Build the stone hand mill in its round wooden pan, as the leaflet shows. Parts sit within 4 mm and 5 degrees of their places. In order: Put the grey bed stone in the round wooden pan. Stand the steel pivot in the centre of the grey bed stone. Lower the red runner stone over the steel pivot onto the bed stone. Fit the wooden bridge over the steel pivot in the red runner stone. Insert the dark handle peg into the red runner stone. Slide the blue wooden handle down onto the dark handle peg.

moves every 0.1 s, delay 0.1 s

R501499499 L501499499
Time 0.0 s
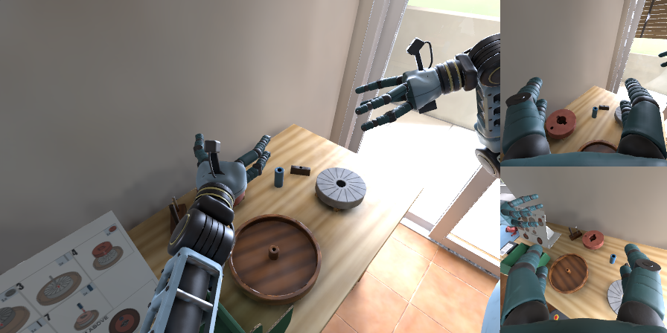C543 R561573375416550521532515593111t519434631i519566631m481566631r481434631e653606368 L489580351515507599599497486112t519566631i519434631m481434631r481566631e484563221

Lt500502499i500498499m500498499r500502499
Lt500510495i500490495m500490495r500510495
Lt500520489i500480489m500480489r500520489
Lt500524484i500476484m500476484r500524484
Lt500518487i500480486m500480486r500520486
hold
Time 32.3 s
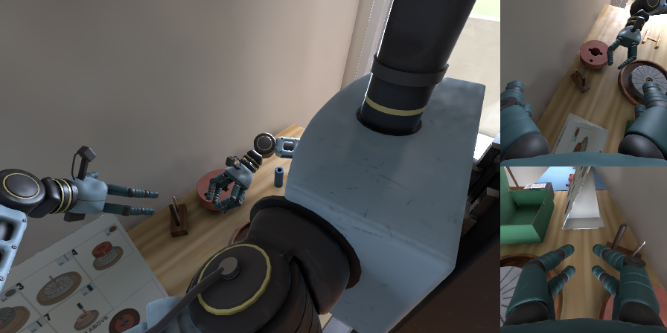C543 R472649374434547442434500575025t519479631i519521631m481520631r481479631e584620392 L425608349528569566592500461112t519584620i519415619m481415620r481584620e437570241

hold
hold
R499499501500501500500
R495499503500502500500
R486499508501505499500
R476499513501509498500
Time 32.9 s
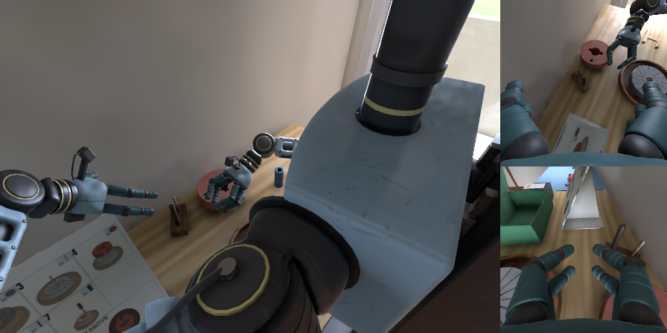C543 R471649375433547443435500576025t519479631i519521631m481520631r481479631e582620392 L425608349529569566592500461112t519584620i519415619m481415620r481584620e437570241

R466499519502513497500
R459498523502516497500
R454498525503518497500
R454497525502519496500
R458497523502517496500
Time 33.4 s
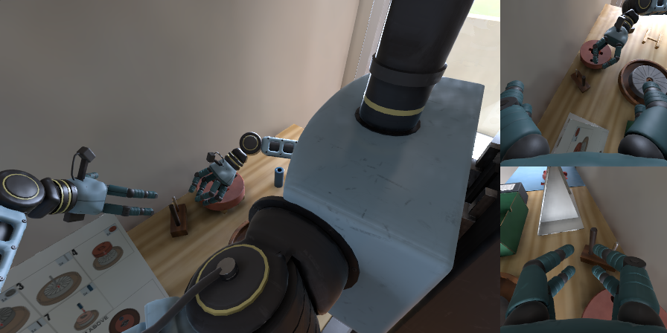C543 R456649382426551456449500586025t519479631i519521631m481521631r481479631e572621392 L425608349528569566592500461112t519584620i519415619m481415620r481584620e437570241

R466497519502514497500
R477498513502510498500
R487499508
hold
hold
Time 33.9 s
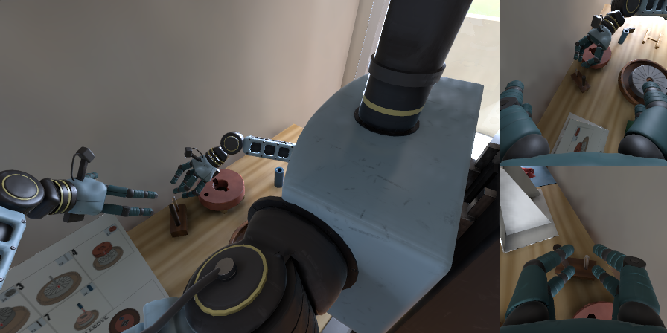C543 R441648390422555472466500594025t519479631i519521631m481521631r481479631e559621390 L425608349529569566592500461112t519584620i519415619m481415620r481584620e437570241

R501499500500501500500
R501499500
hold
hold
R499502500
R495505499
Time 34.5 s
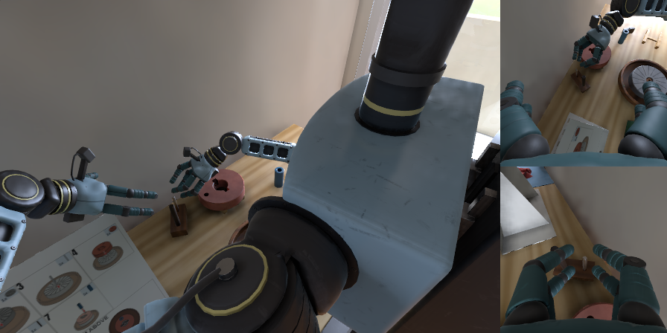C543 R441648390422556473467500594025t519479631i519521631m481521631r481479631e559621390 L425608349529569566592500461112t519584620i519415619m481415620r481584620e437570241

R489512498
R485516497
R484517496
R487515496
R492510496
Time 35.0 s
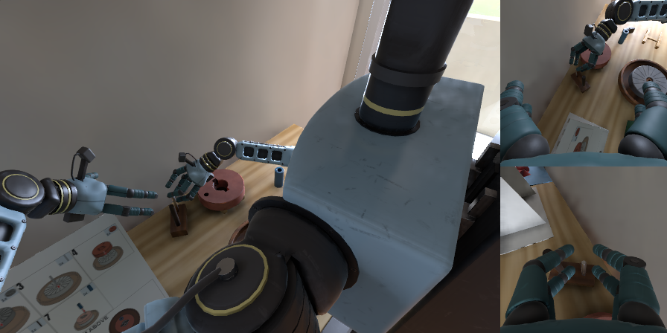C543 R435654389422556472467500594025t519479631i519521631m481521631r481479631e553621388 L425608349529569566592500461112t519584620i519415619m481415620r481584620e437570241

R496505498
R499501499
R500500500
hold
hold
hold
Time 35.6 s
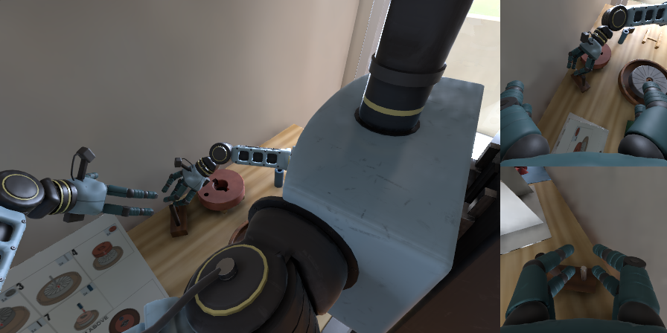C543 R433656388421556473467500594025t519479631i519521631m481521631r481479631e551620387 L425608349529569566592500461112t519584620i519415619m481415620r481584620e437570241

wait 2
Rt500505500i500495500m500495500r500505500
hold
Rt500505500i500495500m500495500r500505500
Rt500505500i500495500m500495500r500505500
Rt500505500i500495500m500495500r500505500
Rt500505500i500495500m500495500r500505500
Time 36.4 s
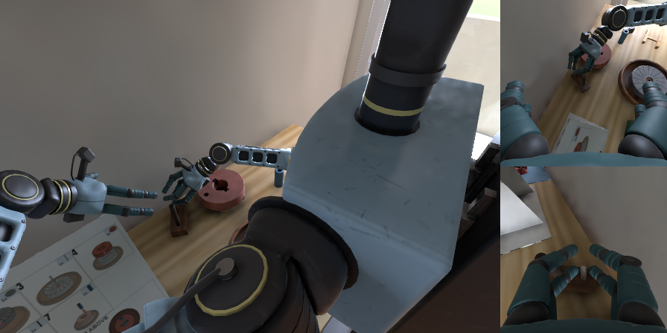C543 R433656388422556473467500594012t519486631i519514631m481514631r481485631e551620387 L425608349529569566592500461112t519584620i519415619m481415620r481584620e437570241

Rt500505500i500495500m500495500r500505500
Rt500505500i500495500m500494500r500506500
Rt500505500i500495500m500500499r500500499
Rt500504500i500495500m500500499r500500499
Rt500502499i500497498m500493497r500507497
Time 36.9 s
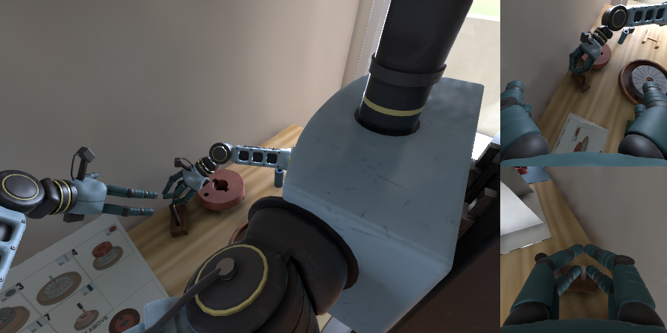C543 R433656388421556473467500594000t519493631i519508631m481511632r481488632e551620387 L425608349529569566592500461112t519584620i519415619m481415620r481584620e437570241

Rt500504497i500492496m500488496r500512496
Rt500502499i500496498m500492498r500508498
Rt500502499i500497498
hold
Rt500502499
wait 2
R501498500
R501497500
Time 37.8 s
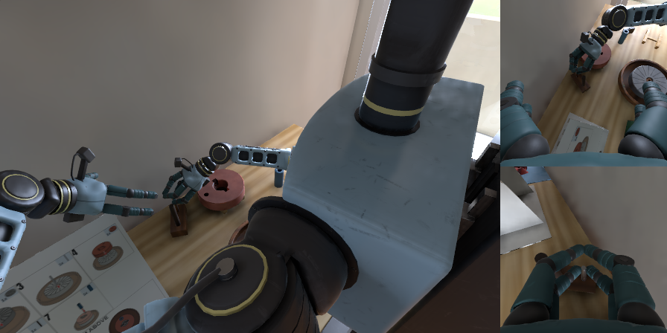C543 R433656388422556473467500594000t519494631i519507630m481511632r481489632e551620387 L425608349529569566592500461112t519584620i519415619m481415620r481584620e437570241

R501492500
R502485500
R502477500
R501471500
R501472500
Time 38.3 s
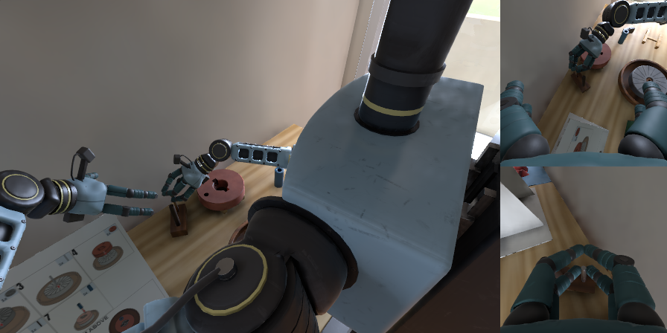C543 R433651388422556473467500594000t519494631i519507630m481511632r481489632e552620388 L425608349529569566592500461112t519584620i519415619m481415620r481584620e437570241

R501478500
R501486500
hold
hold
hold
